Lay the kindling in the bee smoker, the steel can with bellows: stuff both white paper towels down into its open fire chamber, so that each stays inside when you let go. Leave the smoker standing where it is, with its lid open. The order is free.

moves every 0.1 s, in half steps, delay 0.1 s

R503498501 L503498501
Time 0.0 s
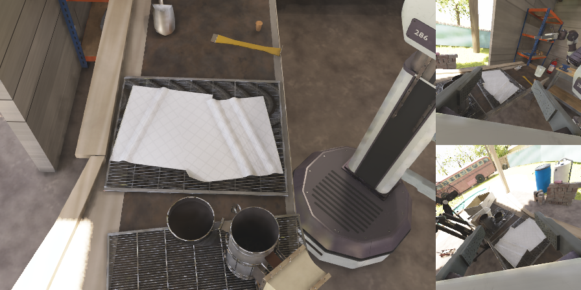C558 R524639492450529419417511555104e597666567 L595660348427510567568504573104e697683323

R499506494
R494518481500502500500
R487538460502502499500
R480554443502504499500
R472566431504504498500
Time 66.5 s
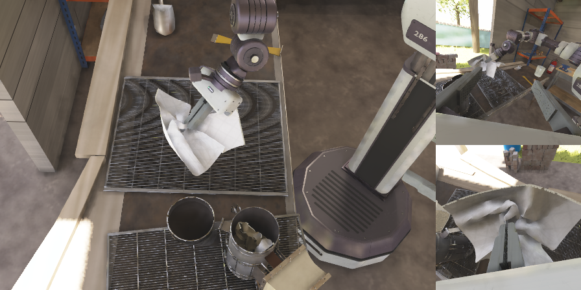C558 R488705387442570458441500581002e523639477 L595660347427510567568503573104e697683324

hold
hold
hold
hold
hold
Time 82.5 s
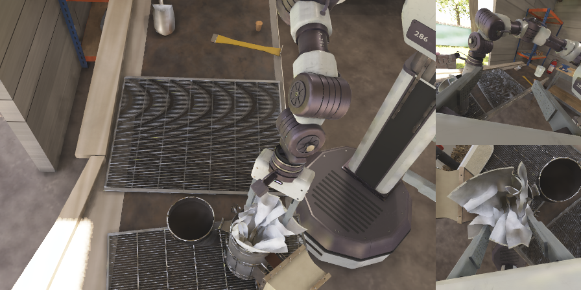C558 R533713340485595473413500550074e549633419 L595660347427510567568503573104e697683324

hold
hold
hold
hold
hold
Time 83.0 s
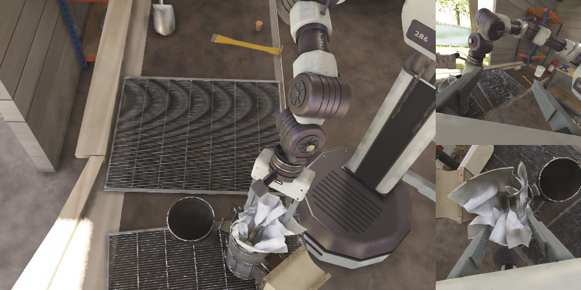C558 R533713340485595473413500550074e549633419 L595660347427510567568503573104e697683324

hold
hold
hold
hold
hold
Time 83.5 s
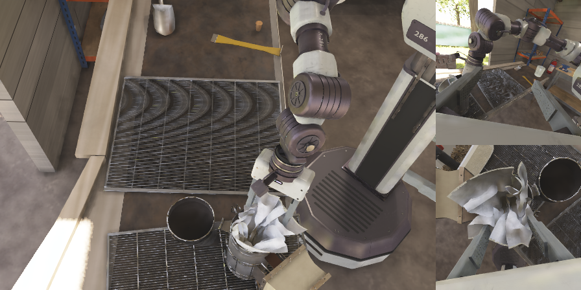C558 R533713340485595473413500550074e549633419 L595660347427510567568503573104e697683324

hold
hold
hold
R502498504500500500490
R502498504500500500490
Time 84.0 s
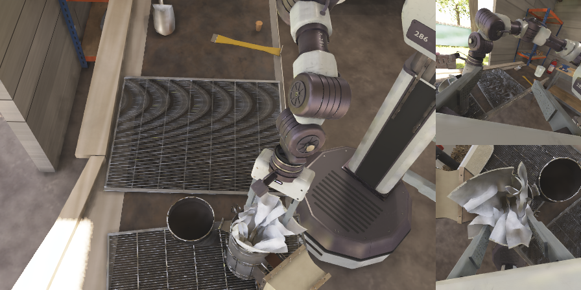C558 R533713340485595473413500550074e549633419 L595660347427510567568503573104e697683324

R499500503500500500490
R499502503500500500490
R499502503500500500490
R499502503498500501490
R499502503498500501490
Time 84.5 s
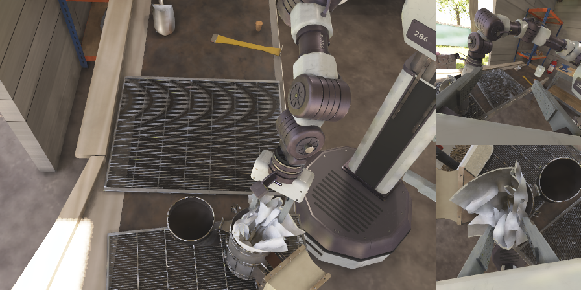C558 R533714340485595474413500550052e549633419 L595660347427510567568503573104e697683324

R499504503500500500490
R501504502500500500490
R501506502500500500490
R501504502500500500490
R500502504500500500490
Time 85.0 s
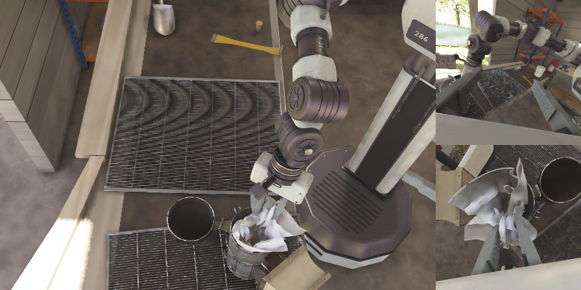C558 R532715340485595474413500550027e549634418 L595660347427510567568503573104e697683324

R499498503500500500490
R493498494498500501490
R484498483498500501492
R476502475500500500495
R475504474
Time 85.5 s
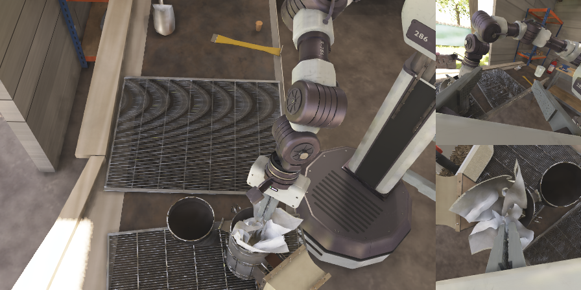C558 R530715337485595473413500550004e551635416 L595660347427510567568504573104e697683324

R480516478
R486528487498500501500
R492540497
R496544502
R499546503
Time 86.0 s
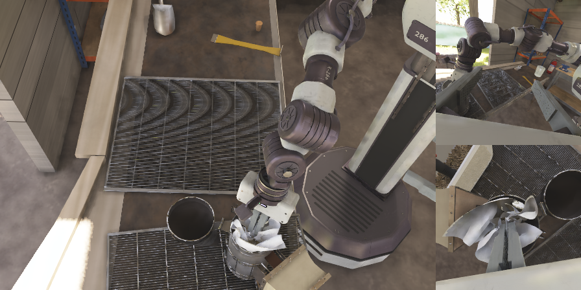C558 R526722332485595473413500550003e560642408 L595660347427510567568503573104e697683324

R499544503
R501542502
R502536504500500500517
R501520506
hold
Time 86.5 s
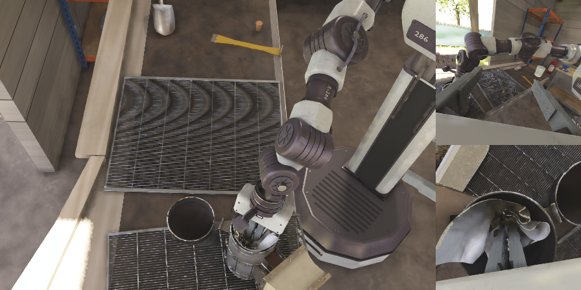C558 R525733331485595474413500550009e564651405 L595660347427510567568503573104e697683324

R501494508
R502488510
R506474513
R507454517
R511430519
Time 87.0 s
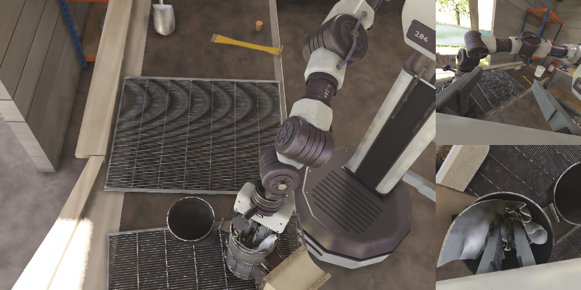C558 R525730331485595474413500550020e563650405 L595660347427510567568503573104e697683324

R510412524500500500503
R510402522498500501500
R507404517496500502532
R503410507493500503500
R501418502491500504540
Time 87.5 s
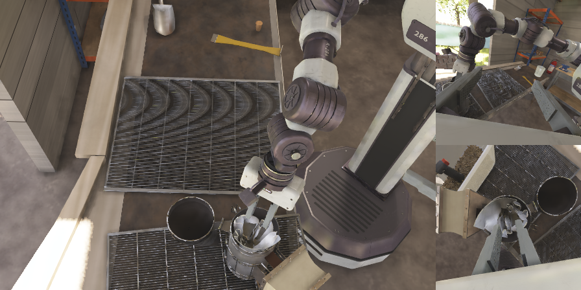C558 R527708334483594471413500550031e556634413 L595660347427510567568504573104e697683324

R499432503491500504540
R501446506493500503540
R501468508496500502540
R502488506498500501540
R502498504500500500532
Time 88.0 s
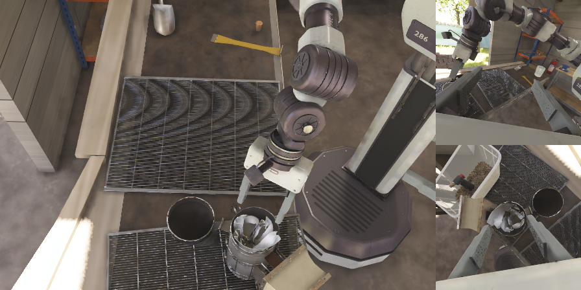C558 R527695334481592466413500550076e553625418 L595660347427510567568503573104e697683324

hold
hold
hold
R503518503502500499500
R504538498506500498500
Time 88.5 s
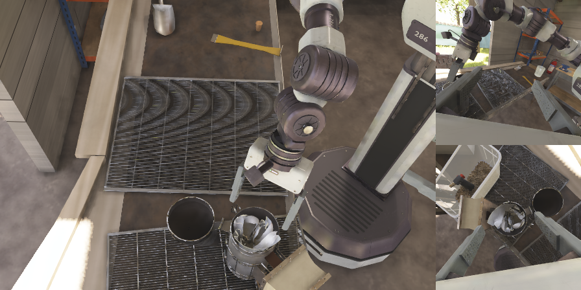C558 R527695334481592466413500550103e553625418 L595660347427510567568503573104e697683324

R506556493507500495500
R505560491508500494500
R507558495507500497500
R506548498506500498500
R503528503504500498500
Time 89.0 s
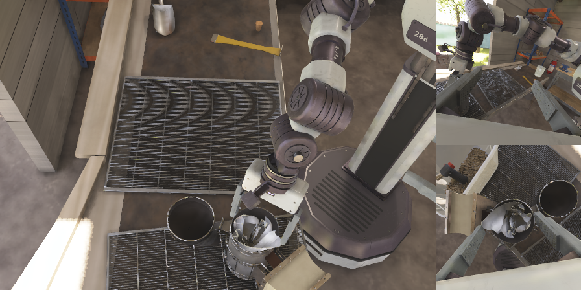C558 R528709331484595472413500550103e560634409 L595660347427510567568503573104e697683324

R502508506
hold
R502498510500500500490
R501498508500500500490
R502498506500500500490
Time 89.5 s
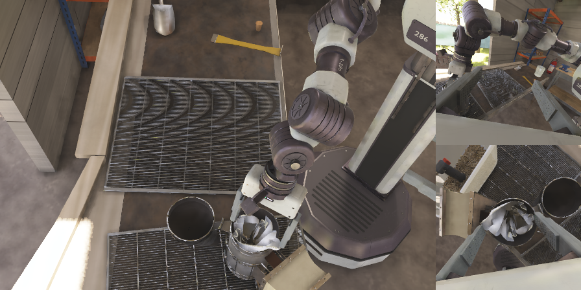C558 R528711330485595474413500550099e564637406 L595660347427510567568504573104e697683324

R502500506498500501494
hold
hold
hold
hold
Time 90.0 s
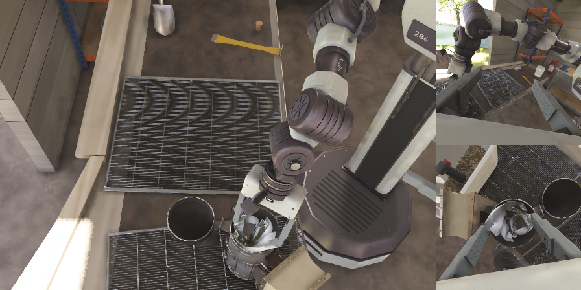C558 R527711330485595473413500550089e563637406 L595660347427510567568503573104e697683324

hold
hold
hold
hold
hold
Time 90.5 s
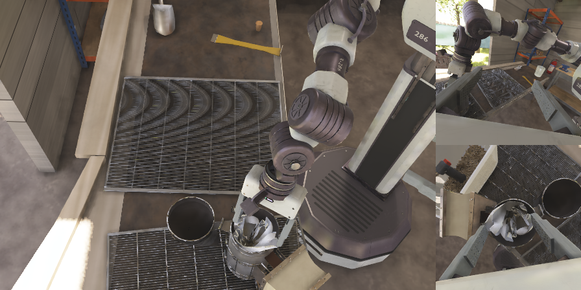C558 R527711330485595473413500550089e563637406 L595660347427510567568503573104e697683324

hold
hold
hold
hold
hold
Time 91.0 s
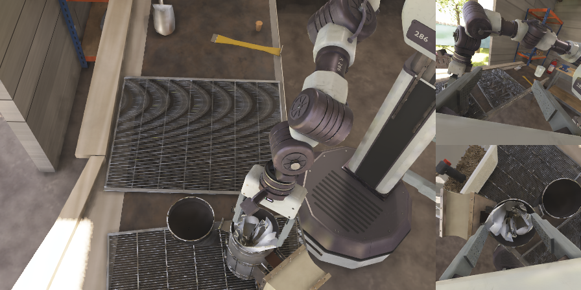C558 R527711330485595473413500550089e563637406 L595660347427510567568503573104e697683324

hold
hold
hold
hold
hold
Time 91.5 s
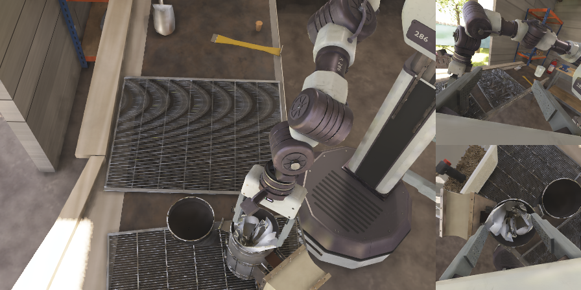C558 R527711330485595473413500550089e563637406 L595660347427510567568503573104e697683324

hold
hold
hold
hold
hold
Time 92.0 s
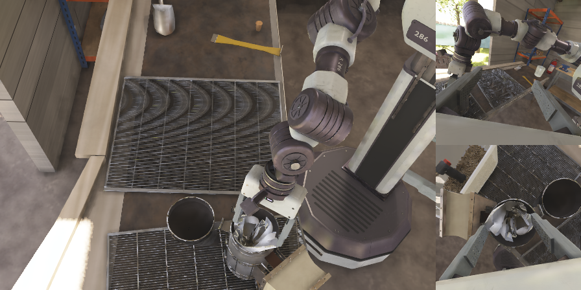C558 R527711330485595473413500550089e563637406 L595660347427510567568503573104e697683324

hold
hold
hold
hold
hold
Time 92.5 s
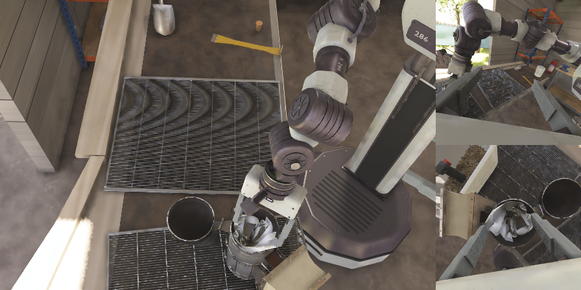C558 R527711330485595473413500550089e563637406 L595660347427510567568503573104e697683324

hold
hold
hold
hold
hold
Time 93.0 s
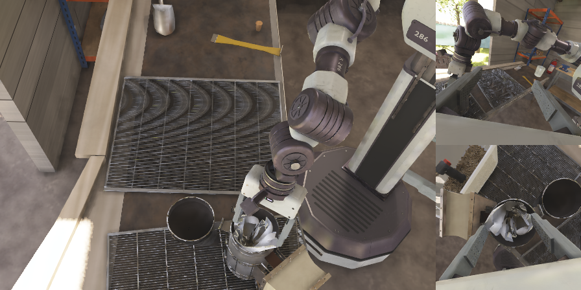C558 R527711330485595473413500550089e563637406 L595660347427510567568503573104e697683324

hold
hold
hold
hold
hold
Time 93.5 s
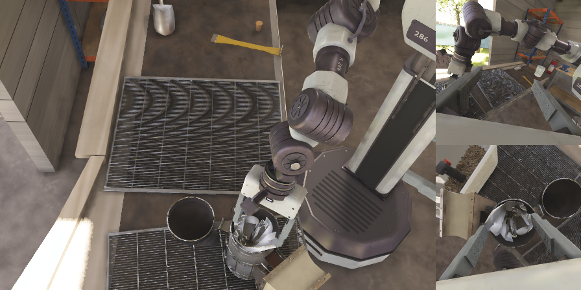C558 R527711330485595473413500550089e563637406 L595660347427510567568503573104e697683324

hold
hold
hold
hold
hold
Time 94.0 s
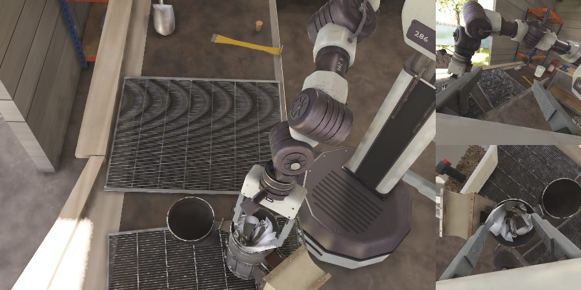C558 R527711330485595473413500550089e563637406 L595660347427510567568503573104e697683324

hold
hold
R504498509500500500490
R503500507500500500490
R501504508500500500490
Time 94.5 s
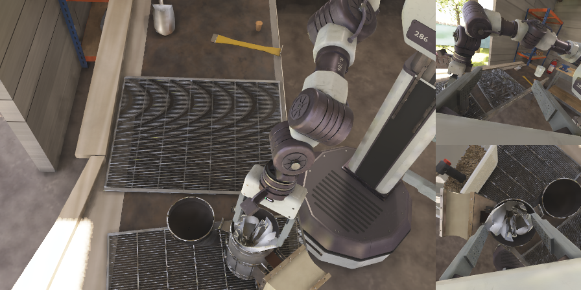C558 R528711330485595473413500550087e563637406 L595660347427510567568503573104e697683324

R502506506500500500490
R501506506500502500490
R502506506500500500490
R503506507500500500490
R501506508500500500490
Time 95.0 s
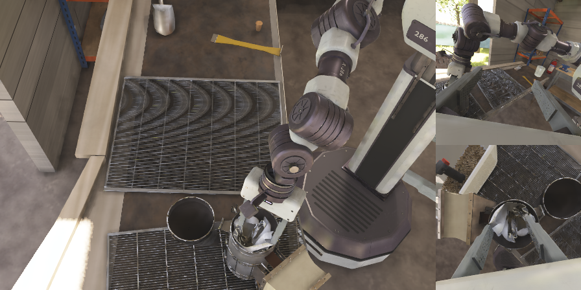C558 R527713329485595473413500550062e565639405 L595660347427510567568503573104e697683324

R501506508500500500460
R501506506500500500490
R502506506500500500490
R502504506498500501490
R501504508498500501490
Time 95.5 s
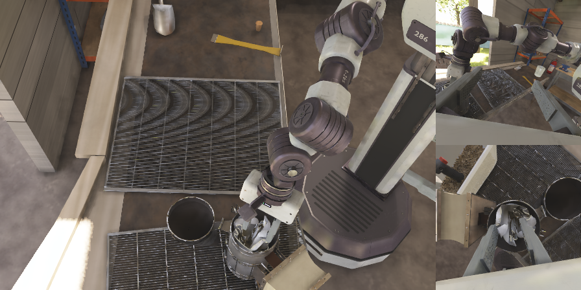C558 R527715329485595474413500550040e568641403 L595660347427510567568503573104e697683324

R502502510500500500464
R502502510500500500500
R504512509
R500528511
R499542513
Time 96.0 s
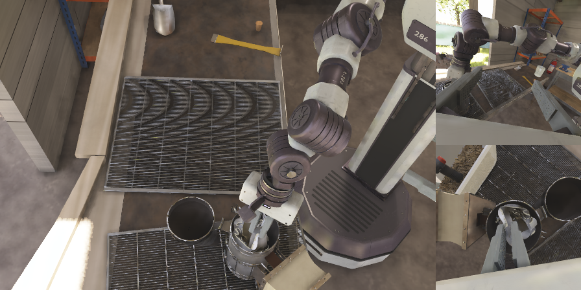C558 R527717329485595474413500550007e567642403 L595660347427510567568504573104e697683324

R497548514
R497548512
R499548513
R498544512
R501538513500500500518
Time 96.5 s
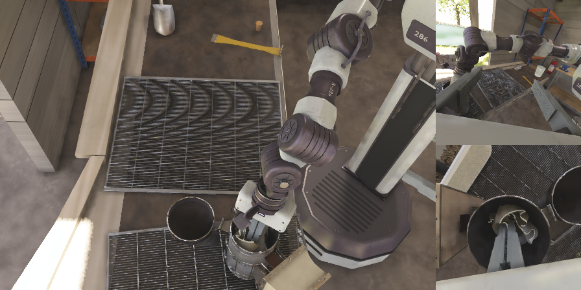C558 R526729330485595474413500550001e565649404 L595660347427510567568503573104e697683324

R500522511
hold
R503494507
R504488509
R506472513
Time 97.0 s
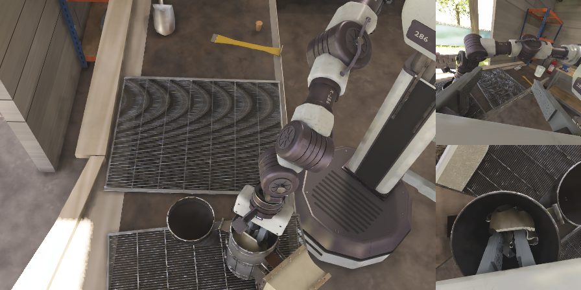C558 R525733330485595474413500550019e566653404 L595660347427510567568503573104e697683324

R507454517
R509428520
R510412524498500501504
R510404522
R508406518496500502532
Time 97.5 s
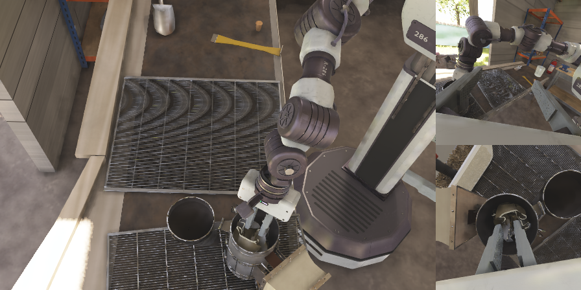C558 R526717333484595473413500550023e558641409 L595660347427510567568503573104e697683324

R505410507494500502500
R501418502491500504540
R500432500491500504540
R501446506493500503540
R501470508496500502540
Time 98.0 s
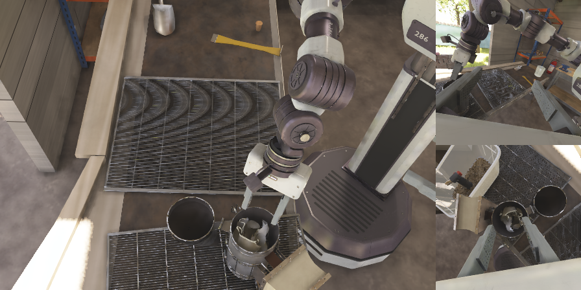C558 R527698333481593467413500550058e554628416 L595660347427510567568503573104e697683324

R501488508498500501540
R502498506500500500532
R502498504
hold
hold
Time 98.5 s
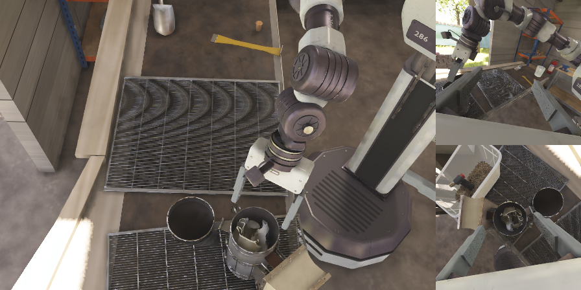C558 R527695333481592466413500550103e553626417 L595660347427510567568503573104e697683324

R506494515494500502500
R511488526490500507500
R517480540484500509500
R526474550479500511500
R532468558473500514500
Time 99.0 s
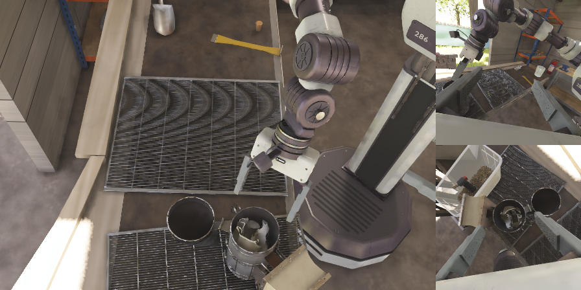C558 R529692338476588459413500550104e546624425 L595660347427510567568503573104e697683324

R535464561471500515500
R537464560473500514500
R533468556475500513500
R525476544481500511500e486490539
R518482531486500508500
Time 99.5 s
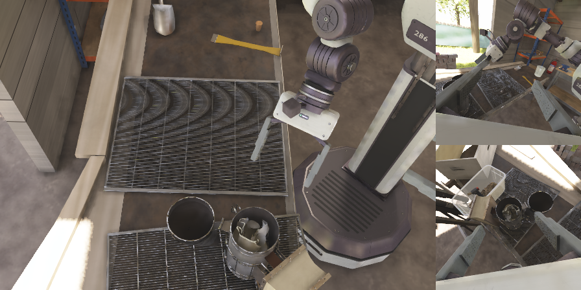C558 R537684352466573441414500550104e534623445 L595660347427510567568503573104e697683324

R510490518
hold
hold
hold
hold
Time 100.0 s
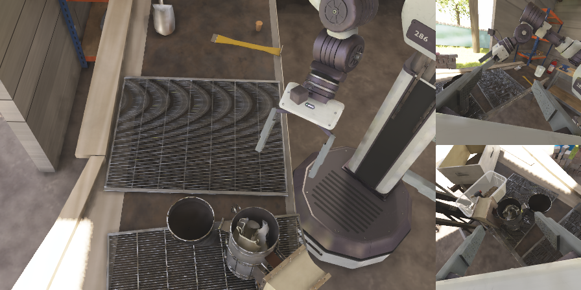C558 R539683355464570438414500550104e533621449 L595660347427510567568503573104e697683323

hold
hold
R501498502
hold
hold
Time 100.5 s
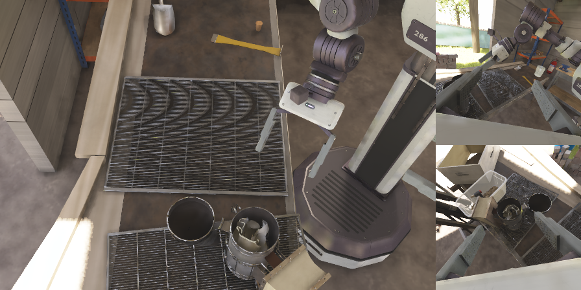C558 R539683354464570438414500550104e533621449 L595660347427510567568503573104e697683324

hold
hold
hold
hold
hold
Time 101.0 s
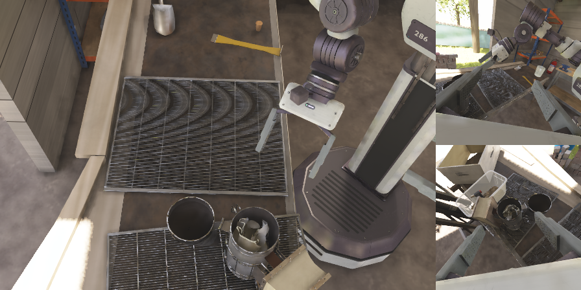C558 R539683354464570438414500550104e533621449 L595660347427510567568503573104e697683324

hold
hold
hold
hold
hold
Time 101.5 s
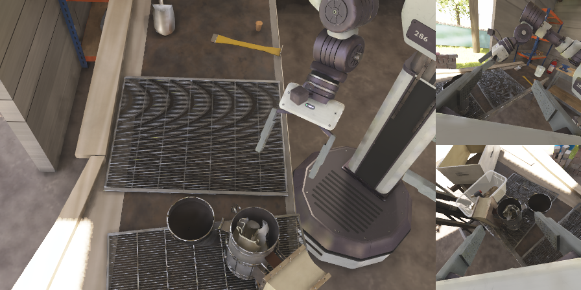C558 R539683354464570438414500550104e533621449 L595660347427510567568503573104e697683324

hold
hold
hold
hold
hold
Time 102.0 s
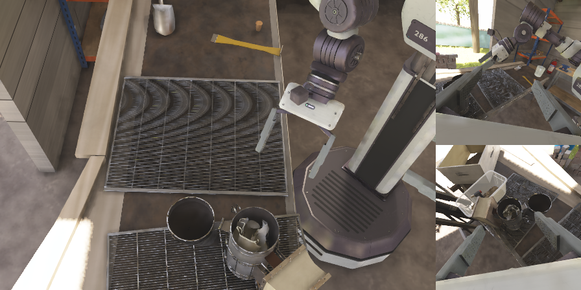C558 R539683354464570438414500550104e533621449 L595660347427510567568503573104e697683324

done
